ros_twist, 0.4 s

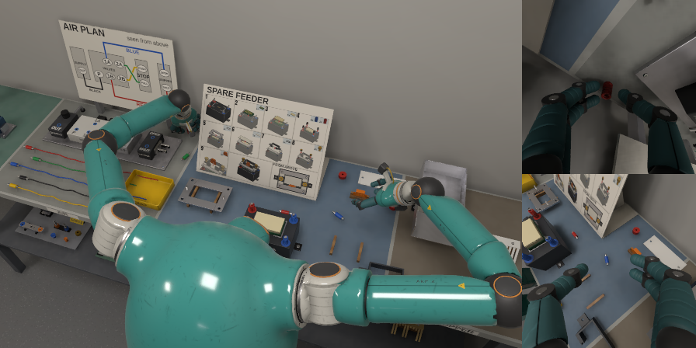R 409 -268 1043, 38 56 -74, 83 -56 0, 60, tips 0 -39 145, 12 38 146, -12 38 146. L 629 403 890, 36 19 -91, -65 76 -9, 25, tips 0 22 145, 12 -21 146, -12 -21 146. Base. Camera -389 -274 2054, 59 23 -77, 33 -94 -3

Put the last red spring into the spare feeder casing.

right_twist: {linear: {x: 0.000, y: 0.000, z: 0.000}, angular: {x: 0.00, y: 0.00, z: 0.00}}
right_gripper: {position: 0.060}
right_thumb: {thumb_x: 0.000, thumb_y: 0.000, thumb_z: 0.000}
right_index: {index_x: 0.000, index_y: 0.000, index_z: 0.000}
right_middle: {middle_x: 0.000, middle_y: 0.000, middle_z: 0.000}
left_twist: {linear: {x: 0.010, y: 0.007, z: -0.023}, angular: {x: 0.00, y: 0.00, z: 0.00}}
left_gripper: {position: 0.026}
left_thumb: {thumb_x: 0.000, thumb_y: 0.000, thumb_z: 0.000}
left_index: {index_x: 0.000, index_y: 0.000, index_z: 0.000}
left_middle: {middle_x: 0.000, middle_y: 0.000, middle_z: 0.000}
cmd_vel: {linear: {x: 0.000, y: 0.000}, angular: {z: 0.000}}
